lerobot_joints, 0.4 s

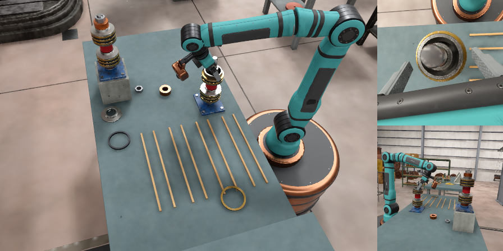R joints 18 -6 109 -13 103 -28, 458 -178 223, -47 -8 -88, -17 98 0, 110. Camera 890 746 1111, -22 -58 -79, -95 30 4
{"j1.pos": 17.8, "j2.pos": -6.3, "j3.pos": 108.8, "j4.pos": -12.9, "j5.pos": 102.6, "j6.pos": -27.8, "grip.pos": 100}

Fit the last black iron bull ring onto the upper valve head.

{"j1.pos": 13.5, "j2.pos": -1.2, "j3.pos": 102.9, "j4.pos": -10.2, "j5.pos": 96.8, "j6.pos": -28.6, "grip.pos": 100}
